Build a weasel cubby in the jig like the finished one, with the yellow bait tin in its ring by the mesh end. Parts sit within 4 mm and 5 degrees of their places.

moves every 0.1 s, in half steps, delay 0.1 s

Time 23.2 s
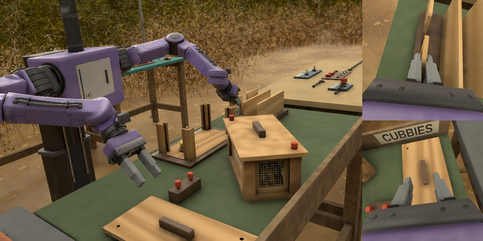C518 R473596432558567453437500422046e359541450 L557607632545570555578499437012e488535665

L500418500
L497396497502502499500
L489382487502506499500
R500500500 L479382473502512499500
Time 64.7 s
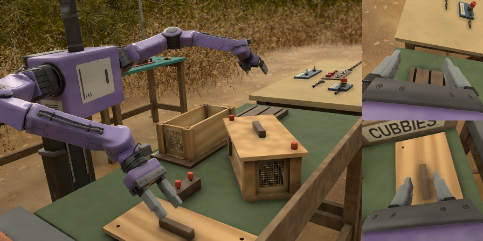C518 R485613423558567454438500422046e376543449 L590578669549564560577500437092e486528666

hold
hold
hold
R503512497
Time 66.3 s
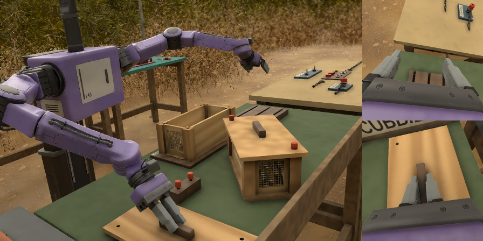C518 R488623420558567453437500422020e383546450 L591578670549563560577500436092e486529666

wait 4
R500478500
R500452500
R502410499
R501384502499500498500
R499362503
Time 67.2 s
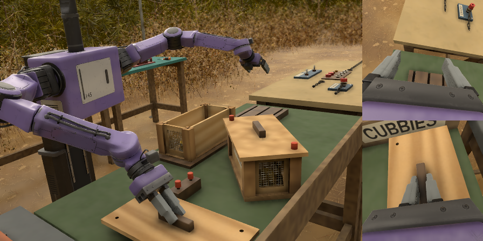C518 R489614419557567453437499422020e381543450 L591578670549563560577500437092e486529666

R500360506
R502364525499494498500
R503376549499486498500
R506394582499476498500
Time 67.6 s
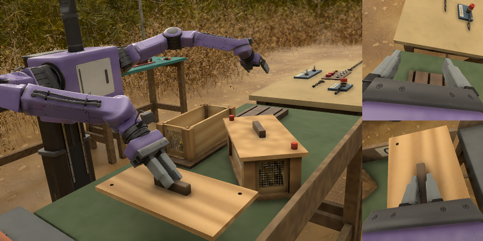C518 R488591422558567454438500421020e375536450 L591578670549563560577500437092e486529666

R507416607499470498500
R507440626499466498500
R508460634499464498500
R508476640499462498500
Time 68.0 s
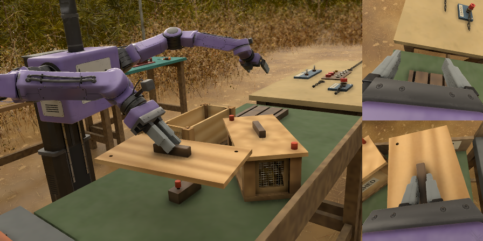C518 R489578438565567464451500413020e371532450 L591578670549563560577500437092e486529666

R506486643499460498500
R505492646499460498500
R505494646499460498500
R504496644500460500500e526494502
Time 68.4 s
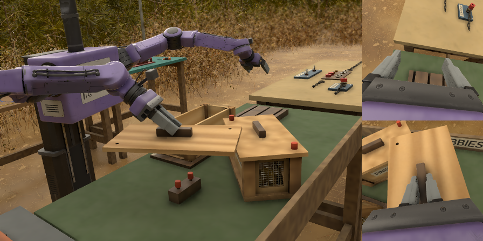C518 R491575465572567482476500403020e371530451 L591578670549563560577500437092e486529666

R504496644500460500500
R502496644500460500500
R502496644499460498500
R502498644499460498500
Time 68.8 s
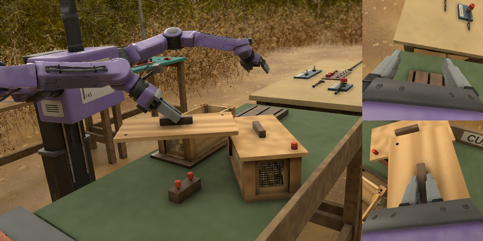C518 R492575491574567500500500400020e376528451 L591578670549563560577500437092e486529666

R501496647499460498500
R501496645500460500500
R501496645500460500500
R500496643500460500500
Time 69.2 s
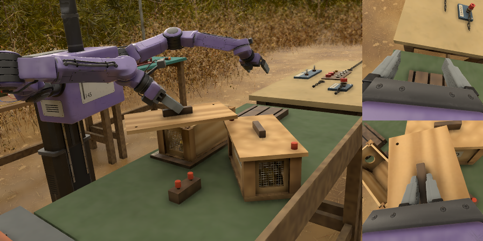C518 R492575513573567515521499402020e387525454 L591578670549563560577500437092e486529666

R500496643501460497500
R498496644501460497500
R498498644502460499500
R498500637500462500500
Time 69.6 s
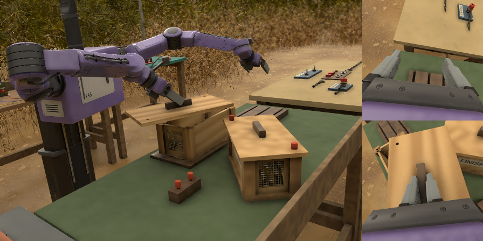C518 R493576541566567535547500412020e400522460 L591578670549563560577500436092e486529666

R498502631502464499500
R498506623501466497500
R498510616501466497500
R498520610501468497500
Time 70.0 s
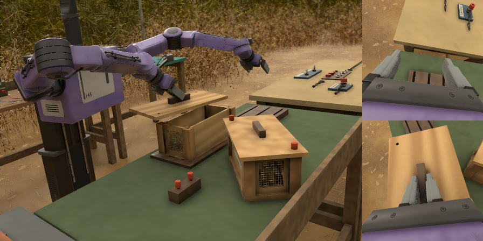C518 R492577564556567548565500424020e414521469 L591578670549563560577500436092e486529666

R497530600502472499500
R497538575500480500500
R498536545500488500500
R498524520
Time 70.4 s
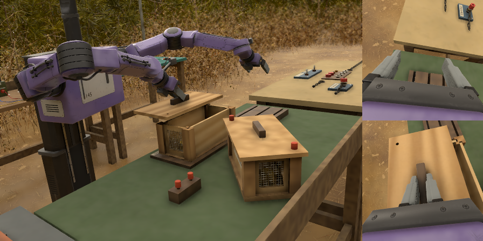C518 R492583581548567557576500436020e425524478 L591578670549563560577500436092e486529666

hold
hold
hold
hold
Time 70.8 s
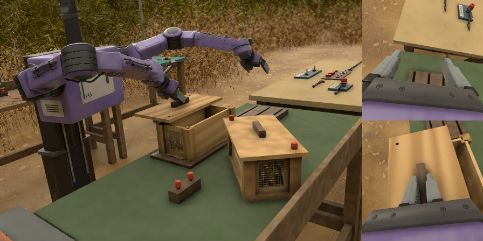C518 R492586582547567557577500436020e427526480 L591578670549563560577500436092e486529666

R511498490
R524500477
R544502461501500497500
R554504453
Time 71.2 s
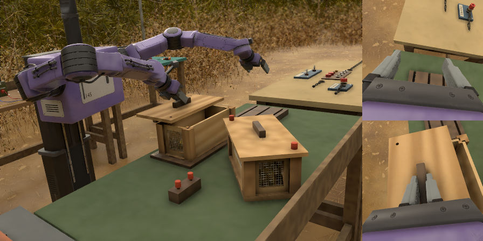C518 R495586580547567557577500437020e427527480 L591578670549563560577500436092e486529666

R561502449
R560502451
R548500459
R533502471
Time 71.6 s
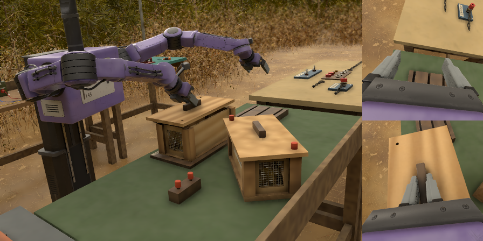C518 R504587572547566558578500437020e426531477 L591578670549563560577500436092e486529666

R516500484499500498500
R506502494
R500506500
R498510501
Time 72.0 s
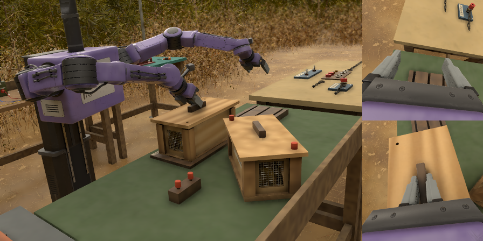C518 R509588569548567558578499437020e427533477 L591578670549563560577500436092e486529666

R497512499
R497514499500500500518
R497510499
hold
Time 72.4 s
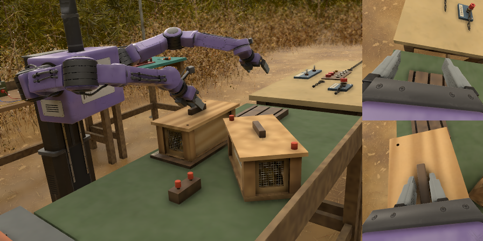C518 R509590569548566558578499437031e427534477 L591578670549563560577500436092e486529666

hold
R500502500
hold
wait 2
R500478500
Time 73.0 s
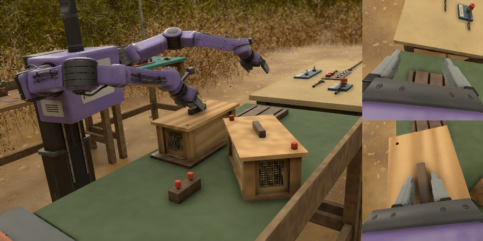C518 R509591569548566557578499437038e427535477 L591578670549563560577500436092e486529666

R498456494500502500500
R496442461500512500500
R489450421502524499500
R486470385501536497500
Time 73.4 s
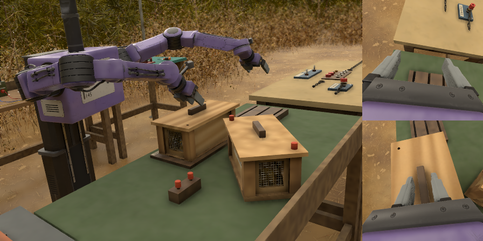C518 R509585567549567557576499435038e425532476 L591578670549563560577500436092e486529666

R481492370501542497500
R482508365501544497500 L499498498
R482518365501546497500
R484522365501546497500
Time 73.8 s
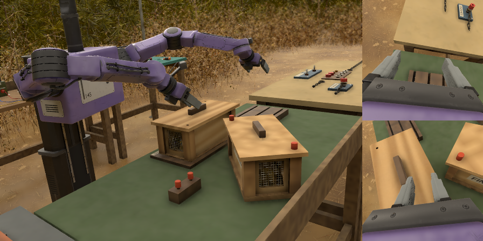C518 R505582542564565542556499417038e412526465 L591578670549563560577500436092e486529666

R481526363501544497500
R480526361501544497500
R479528362501544497503
R479532364501546497500
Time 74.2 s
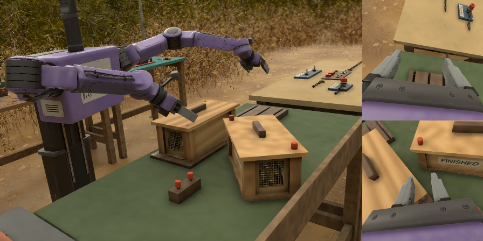C518 R502586518574563524531499405038e399529457 L591578670549563560577500437092e486529666

R480536366499544498500
R481546370499542498500
R480554374499540498500
R481568390501536497500
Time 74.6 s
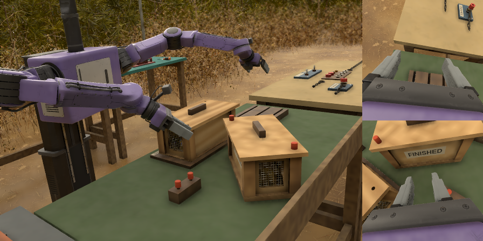C518 R499592497578562506508499400041e387535452 L591578670549563560577500436092e486529666

R483576409501530497500
R489572440500520500500
R494556468
R499532490500504500500
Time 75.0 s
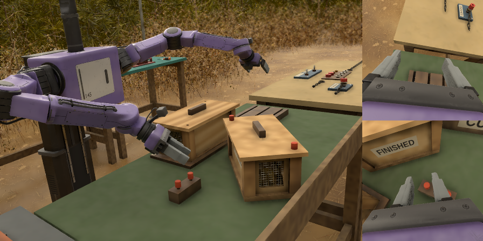C518 R496606479579561491488500401041e382542450 L591578670549563560577500436092e486529666

hold
hold
hold
hold
hold
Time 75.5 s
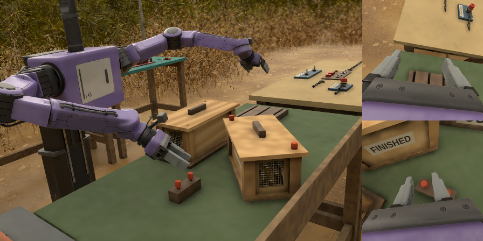C518 R496609478579561490487500401041e382544450 L591578670549563560577500437092e486529666

R506512500
R513524500
R516538499
R518540498
R514536498
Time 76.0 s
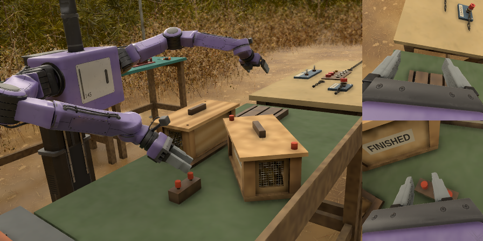C518 R497612478578561490487500401041e385545450 L591578670549563560577500436092e486529666

R508528499
R504516499
hold
hold
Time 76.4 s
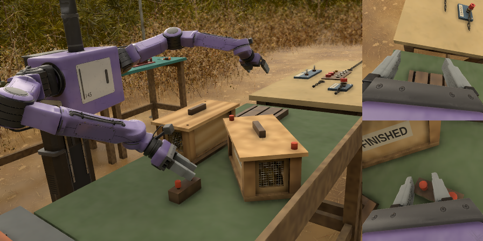C518 R499618478578561490487500401041e388548451 L591578670549563560577500436092e486529666

R500500500501500502460
hold
hold
hold
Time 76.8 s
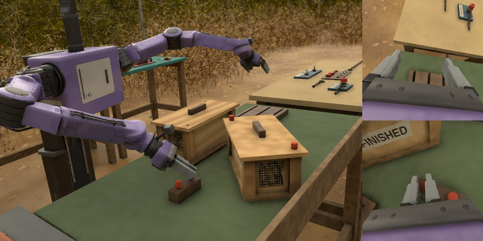C518 R500618478578562490487500401016e388548451 L591578670549563560577500436092e486529666

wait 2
R500478500
R500452500
R500414500
R499392503e476454497
